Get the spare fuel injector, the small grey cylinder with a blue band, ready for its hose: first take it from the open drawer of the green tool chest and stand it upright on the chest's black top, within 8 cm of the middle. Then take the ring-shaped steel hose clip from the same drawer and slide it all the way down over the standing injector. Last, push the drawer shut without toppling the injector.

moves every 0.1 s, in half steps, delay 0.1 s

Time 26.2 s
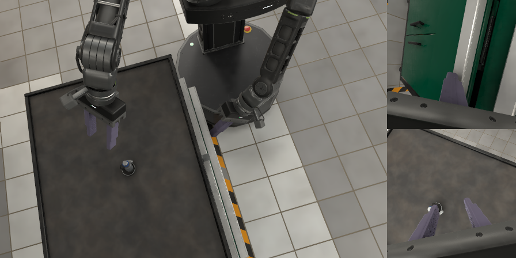C570 R429715324477591465417501556054e461651432 L498793354440575471426435484000e565684430

L475496493e480512499
L482496496e486510500
Le494506499
L500498502
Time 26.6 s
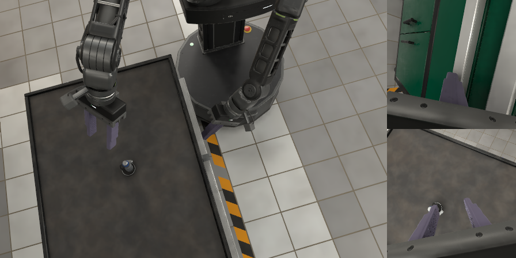C570 R429715324477591465417501556054e461651432 L492793352440575471426434484000e560686430

hold
hold
L513494506
L531488510
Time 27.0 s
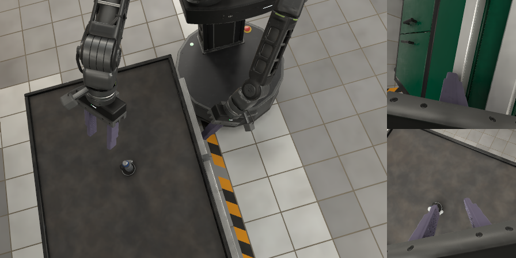C570 R429715324477591465417501556054e461651432 L492793352440575471426434484000e560686430

L554482515
L570478522
L573476524
L572476522
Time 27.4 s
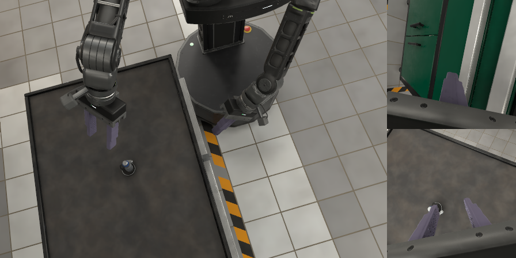C570 R430715324477591465417501556054e461651432 L506788356440574470426434484000e572678432

L554482517
L537488513
L517494508
hold
